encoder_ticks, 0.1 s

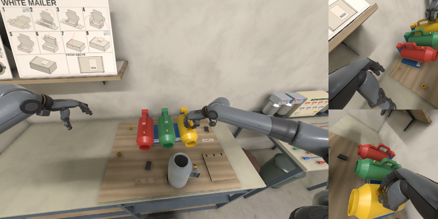R joints 44 75 -56 112 86 -43 -13, 560 -208 198, 1 -1 -100, 57 82 0, 14, tips 17 36 122, 26 70 124, 6 63 123, -13 42 57. L joints 5 86 0 118 86 -60 5, 539 363 338, 0 1 -100, -91 42 0, 87, tips 17 5 123, 28 -98 125, 6 -99 125, -17 -99 121. Torso joints 782. Base. Head -5 41. Camera 134 -8 724, 75 -6 -66, -9 -100 0
2548,2904,1408,3326,3024,1559,1896,14,17,36,122,26,70,124,6,63,123,-13,42,57,2109,3027,2053,3390,3023,1368,2107,87,17,5,123,28,-98,125,6,-99,125,-17,-99,121,782,0,0,2048,1992,2518

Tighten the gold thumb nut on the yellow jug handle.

2549,2903,1408,3326,3023,1559,1896,0,21,57,113,25,55,120,6,54,119,-13,43,56,2108,3027,2053,3389,3024,1368,2105,87,17,6,124,28,-99,125,6,-98,125,-17,-99,121,782,0,0,2048,1993,2518
